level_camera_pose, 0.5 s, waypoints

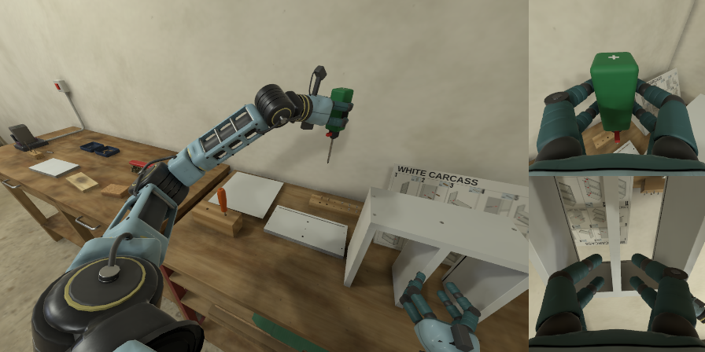R 363 444 223, 38 -2 92, -92 -3 38, 38, tips 18 -27 131, 19 27 131, -19 27 131, -19 -27 131. L 203 157 545, 83 19 53, 53 2 -84, 34, tips 20 22 129, 19 -28 131, -19 -27 130, -19 24 130. Base. Head 43 34. Camera 628, 0 56 83, 100 0 0
R591611306538498592408497538038t500500500i500500500m500500500r500500500 L551539386583519553553502416034t500500500i500500500m500500500r500500500 B500500500 E500500

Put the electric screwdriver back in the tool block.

R591611306539498592408496539038r500499500 L498556403567520571572502431019t499461476i499558453m499557453r499447456
